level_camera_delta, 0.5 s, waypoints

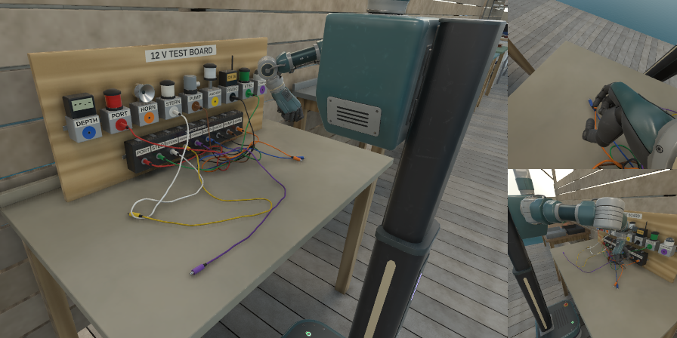R 155 396 1208, 3 88 47, 80 26 -54, 15, tips 17 26 106, 17 68 108, 7 44 74, -10 40 66, -22 39 60. Base. Camera 557, 2 46 89, 100 -5 0

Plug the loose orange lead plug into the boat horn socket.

R510540482489571490499t500500500i500500500m500500499r500500499l500500500 B500500500
